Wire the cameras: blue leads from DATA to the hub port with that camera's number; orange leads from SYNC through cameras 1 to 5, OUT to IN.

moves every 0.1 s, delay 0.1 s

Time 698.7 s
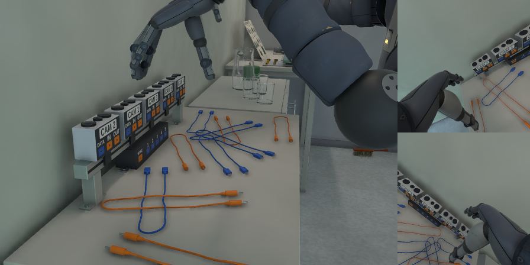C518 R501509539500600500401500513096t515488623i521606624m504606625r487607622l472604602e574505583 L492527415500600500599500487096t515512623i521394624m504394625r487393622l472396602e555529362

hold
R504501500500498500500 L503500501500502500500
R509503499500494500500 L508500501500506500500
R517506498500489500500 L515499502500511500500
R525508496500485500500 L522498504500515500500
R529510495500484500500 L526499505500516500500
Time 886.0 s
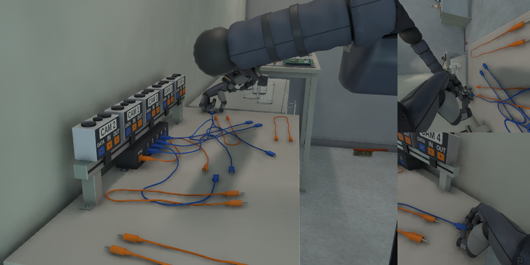C518 R515601616495594466400495501003t518533606i518559608m506543569r490540561l479539555e603518607 L532565557455573551425500434011t518472607i518434608m506456574r490460566l479461560e511522443

hold
R502498498500499500500t500505498m500500497r500501497l500500498 L500501502
R508488496500497500500 L501503505
R514474490500493500500t500504498i501493496m500500497l500500498 L502504509e505507508
R519463481500489500500t500502499i501495498m500501498r499501499 L504505513e509514511
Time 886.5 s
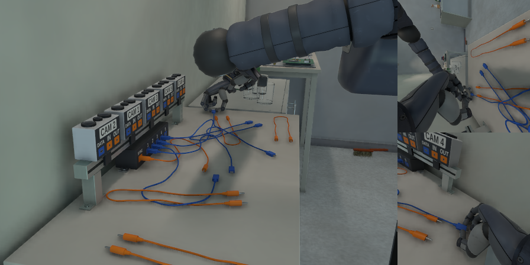C518 R518596614496594466400495496003t518533606i518559609m507543565r491541558l479540552e608514608 L532566559455574551425500434011t518472607i518434608m506456574r490460566l479461560e512523444

R520462471500484500500t500501499i501496498r499502499l500501499 L506506515e511515514
R518467465500481500500t500502498i501495497m500501500 L505507516e510510515
R514475461499478500500t500503498i501494497l500501500 L504508517
R510482459499476499500t500504498m500501500 L503508517
R508488458499476499500i501493496m500500499r500501499 L504507516
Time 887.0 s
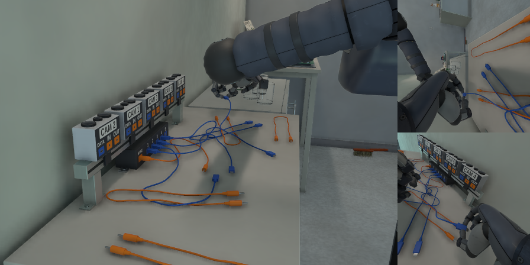C518 R527580596509594467408495462004t518533606i518559608m506545564r490542557l478541552e616507610 L534570568455574551425500434011t518472607i518434608m506456574r490460566l479461560e517528453

R506494459499476500500t500505497m500500499l500500499 L504507515
R504500467500479500500t500504498 L503505512
R502505478500484500500t500502499i501496498 L502504509
R501505489499491500500t500501499m500500501r500499501l501500501 L501502505
R500503496m500500502r500499502l501500502
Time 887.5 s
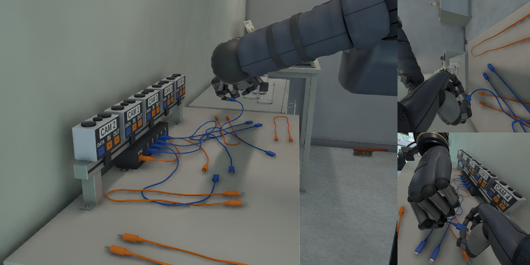C518 R530580581519594471425495434004t518533606i518559608m507545563r490543556l478541551e610509609 L536572574455574551425500434011t518472607i518434608m506456574r490460566l479461560e521529458

R500500499
R500500499500500500500m500499502
L500500500
R500500500
L499503501500500501500
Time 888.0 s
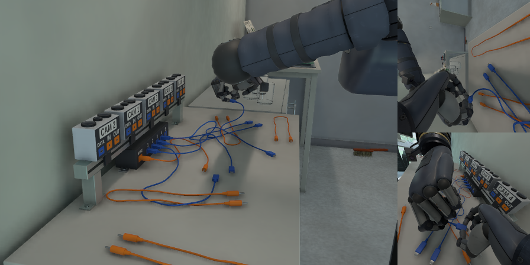C518 R530581581519594471425495434003t519533606i518559608m507544566r490542558l479541553e610510609 L536572574455574551425500434011t518472607i518434608m506456574r490460566l479461560e521529458

L498506502
L497510504499500501500e507508504
L497512505498500502500e510513505
L497513505
L497512505499499502500t500499500i500501500
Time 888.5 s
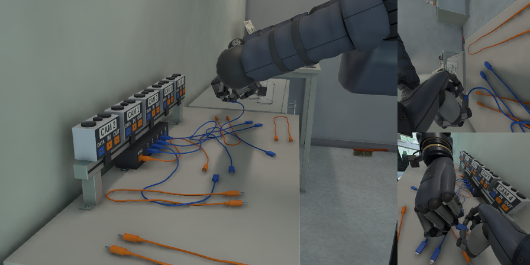C518 R530581581519594471425495434003t519533606i518559608m507544566r490542558l479541553e610510609 L534578576453573549425497434011t518472607i518434608m506456574r490460566l479461560e524533461

L497509503t500497499i500503499m500500499r500500499l500500499
L499505502499500501500t500499500i500501500m499500500r499500500l501500500
L499502501t500497499i500503499m500500499l500500499
Lt500501500i500501500m500500501r500500501l500500501
Lt500498499i500503499m501500500r500499500l500500499
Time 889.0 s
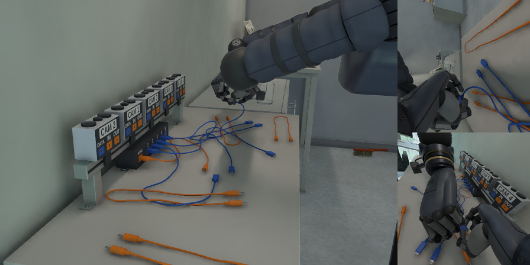C518 R530580581519594471425495434003t519533606i518559608m507544566r490542558l479541553e610510609 L533580578452573548426495433007t518469606i518437607m506457574r490460566l479461559e526533462

Lt500501500i500499500m500500501l501500500
hold
Lt500501501i500500501l500500501
Li500501500
L500500500t500497499i500503499m500500498r500500499l500500499
Lt500499500i500501500m500499500r500501500l501500500
L500500500t500497499i500503499m500500499r500500499l500500499
Lt500498501i500502501m500500501r500500501l500500501
Lt500499500i500502500r500500501l501500500
Lt500497499i500503499m500500498r500500498l500500498
Lt500500499i500501499m500500501r501500500l501500500
L499500501t500498499i500503499m500500499r500500499l500500499
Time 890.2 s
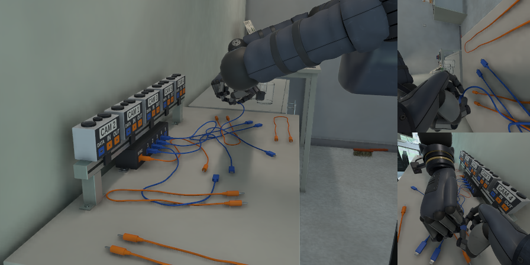C518 R530580581519594471425495434003t519533606i518559608m507544566r490542558l479541553e610510609 L533580578452573548426495433001t518465605i518441607m506457573r490460565l479461558e526533462

L498499502t500501501i500500501m500500502r500500501l500500501
Lt500497501i500504501l500500501
Lt500497501r500500501
Lt500496500i501505500
Lt500502500i500501500
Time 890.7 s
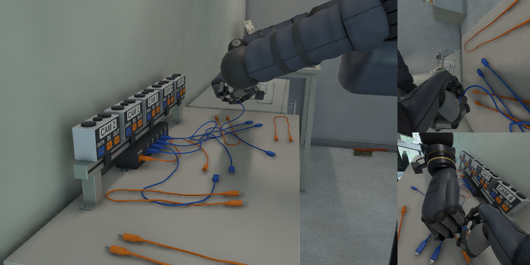C518 R530580581519594471425495434003t519533606i518559608m507544566r490542558l479541553e610510609 L533580578452573548426495433000t518463607i519445608m507457574r490460566l479461560e526533463

Lt500499499i501503498m500500499r500500499l500500499
Lt500495498i501506497m500500497r500500497l500500497
Ll501500497
Lm500500497r500500497l501499497
Lm500500497r500500497
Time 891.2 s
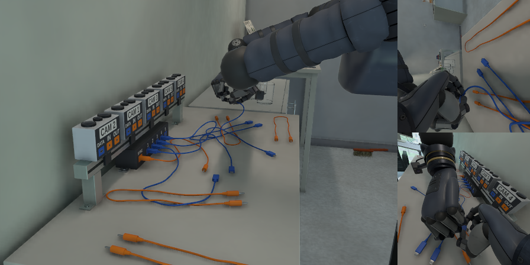C518 R530580581519594471425495434003t519533606i518559608m507544566r490542558l479541553e610510609 L533580578452573548426495433000t517463606i519446608m507457571r490460563l479461556e526533463

Lm500500497r500500497l500500498
Ri500497498r500500501 L499500500m500500497r500500497l500500498
Ri500498499
Rt500499500i501500500r500500499 Lt501495497m500500497r500499497l500499498
Rt500498500i500501500r500500499
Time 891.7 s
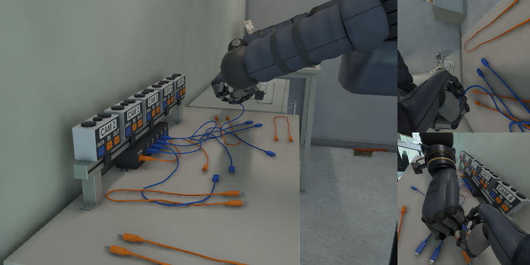C518 R530580581519594471425495434004t519533606i518560609m507544566r490542558l479541553e610510609 L533580578452573548426495433000t517463606i519446608m507457567r490460559l479460553e526533463

Rt500497500i500503500 Lm500500497l500499498
Rt500496501i499504500 Lm500499498r499499499
Rt499493501i499509499m500500503r500500502l500499502
Rt499496500i499507499m500500505r500499505l500498503
Ri499504500m500500506r500500504l500499502 Lm500499499r500499499l500499499
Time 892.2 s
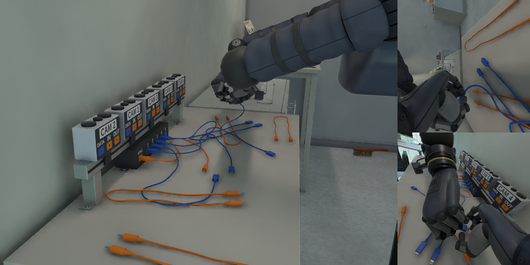C518 R530581581519594471425495434016t518525607i517568608m507544569r490542560l478540554e610510609 L532580578452573548426495433000t518462606i519446608m507456564r490458557l478459551e526533463

Rm500500505r500500502l500500502
Rr500500502l500500502
Rt499500500
Rr500500502l500500502
R499495503501498500500i500499499m500500501
R499487509501496500500r500499501l501500502
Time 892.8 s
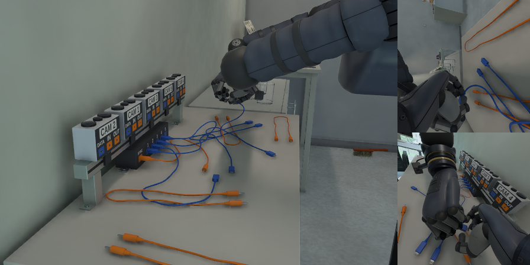C518 R530580581519594471425495434016t517526606i517569608m507544574r490542564l478540558e610510609 L533580578452573548426495433000t518462606i519446608m507455563r490458556l478458550e526533463

R500481520502493501500r500499501
R503479532503489502500
R505480540504487503500r500499501e492494500 L499498495500497500500
R507485543504486503500e488495500 L497495488500491500500
R508488543504486503500 L487489482501484499500
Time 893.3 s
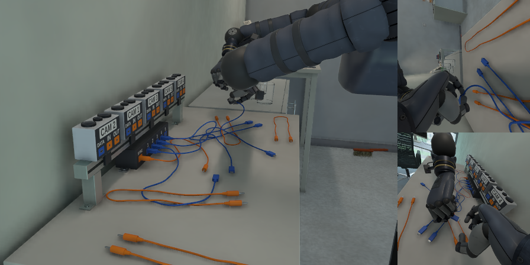C518 R531571597520596479438496421015t517526606i517568607m506544574r490540566l479540559e606507609 L532580577450573546428495431000t518462606i519446608m507455563r490458556l478458550e525533461

R508490543504485503500l500499500 L476484478501479499500
R508492542504485503500 L465482477501476499500
R508494540503485503500 L460484479501476499500e490494488
R508497533503487503500 L458489484501477499500e491490493
R505498522503490503500 L457494489501480500500e494492497
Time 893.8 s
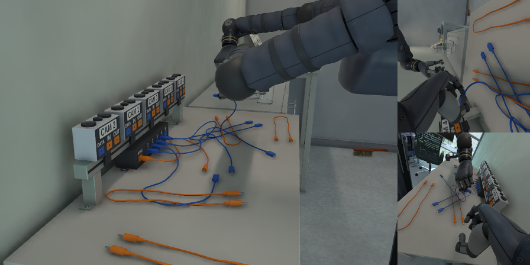C518 R535566619518598490462497408015t517526606i517568607m506544574r490540566l479539559e597508608 L516572565437574525460498408000t518462606i519446608m507455563r490458556l478458550e521534453

R503499511502494501500 L463501493500485500500e495491501
L475503497500491500500e496490503
R500500500 L486504500500495500500e499495503
R500500500500500500500 L493503501
L497501501
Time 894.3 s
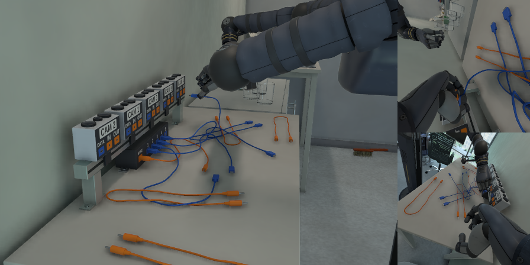C518 R536566624516598493468499405015t517526606i517568607m506544574r490540566l479539559e595508607 L501573562434574512480498402000t518462606i519446608m507455563r490458556l478458550e519531454

L499500500
hold
hold
L499500500
L494500501499501500500
L489499503498502499500
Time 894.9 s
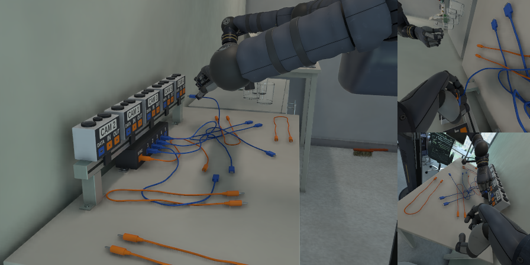C518 R536566624516598493468499405015t517526606i517568607m506544574r490540566l479539559e594508607 L500573562434574512479498402000t518462606i519446608m507455563r490458556l478458550e519531454

L487499503497502499500
L488499503497502499500
L491499503498502499500
L492499502499501499500
hold
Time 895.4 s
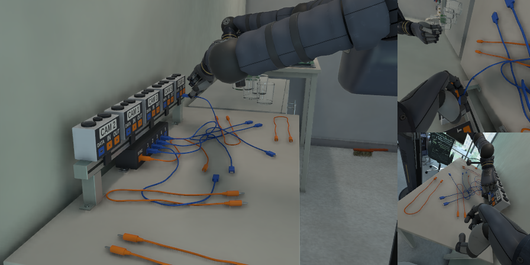C518 R536566624516598493468499405015t517526606i517568607m506544574r490540566l479539559e595508607 L494573564435576511476494403000t518462606i519446608m507455563r490458556l478458550e519527457

hold
hold
L500500499
L500500499500500499500
L500500499500500498500
hold
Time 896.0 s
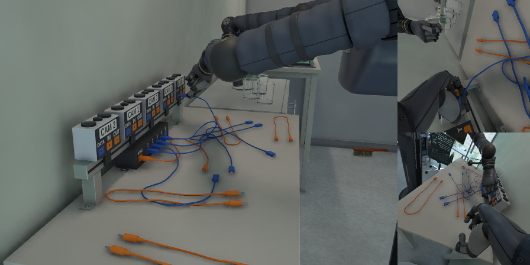C518 R536566624516598493468499405015t517526606i517568607m506544574r490540566l479539559e595508607 L494573564436576511476494403000t518462606i519446608m507455563r490458556l478458550e519527457

hold
hold
L497500501500499499500
L494500501
L493499501
L493500500
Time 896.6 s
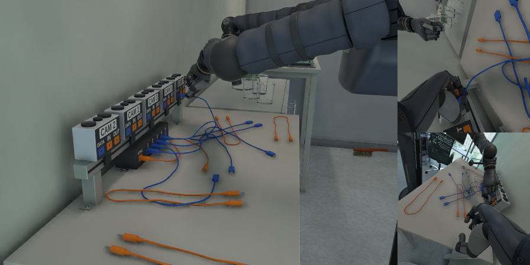C518 R536566624516598493468499405015t517526606i517568607m506544574r490540566l479539559e595508607 L492573564438578511476494403000t518462606i519446608m507455563r490458556l478458550e519527457

L492500500
L491500500
hold
hold
hold
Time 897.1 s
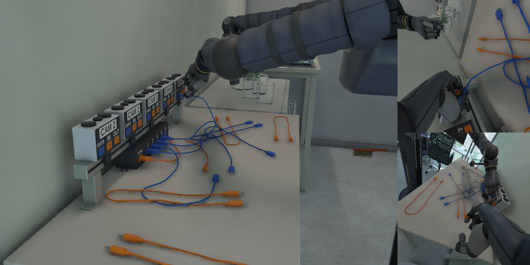C518 R536566624516598493468498405015t517526606i517568607m506544574r490540566l479539559e595508607 L492573565438578511476495403000t519462605i519446608m507455563r490458556l478458550e519526458

L488501498500499500500t500494498i501507497r500499500l500500501
L483501498500498501500t500493497i501508496
L483501498
L480500497t500492497l501500500
hold
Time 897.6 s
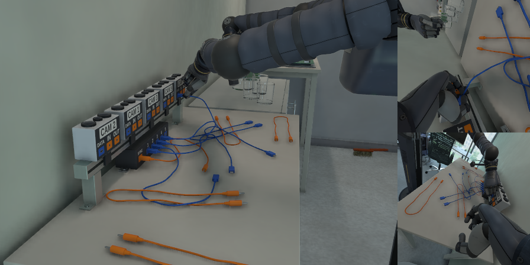C518 R537566624516598493468498405015t517526606i517568607m506544574r490540566l479539559e595508607 L491573565438577511476495403000t519463605i519447607m507455563r490457556l478458551e520526458

L480500497
hold
hold
L487500498
L494499498500499500500
L499499498
